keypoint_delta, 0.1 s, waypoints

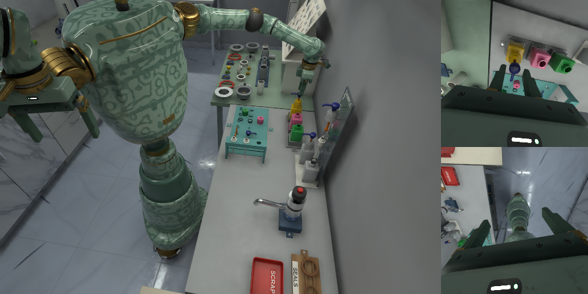R -333 358 388, 0 100 0, -100 0 -8, 110. L 382 692 1044, -5 100 1, -17 0 -99, 35. Base. Camera 880, -1 72 69, 100 1 0

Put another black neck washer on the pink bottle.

R500500500 L481471499499500500500500500 B500501500
